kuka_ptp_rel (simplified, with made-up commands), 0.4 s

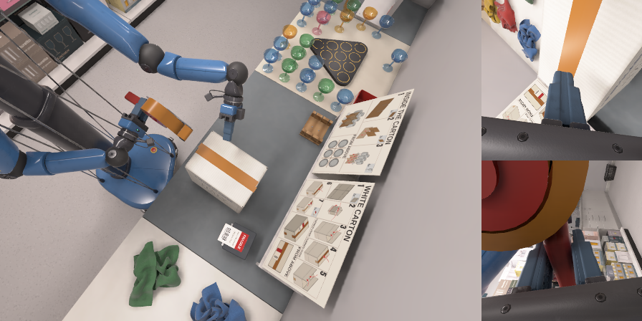R joints -11 -31 121 96 -61 165, 309 24 329, 32 94 10, 23 2 -97, 26. L joints -14 42 64 47 -95 0, 627 -90 331, -8 -73 -68, 37 61 -70, 0. Torso joints 788. Base. Camera 634 -442 1105, 6 32 -94, 100 5 7

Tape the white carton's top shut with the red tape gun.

R: PTP_REL {A1 0.22, A2 -0.89, A3 0.64, A4 0.34, A5 -0.27, A6 -0.61}
R: GRIP(0.0)
L: PTP_REL {A1 -0.32, A2 -0.96, A3 2.42, A4 -0.14, A5 -0.62, A6 1.06}
SET_base({forward 1.5, left 0.2, turn_left -0.01})
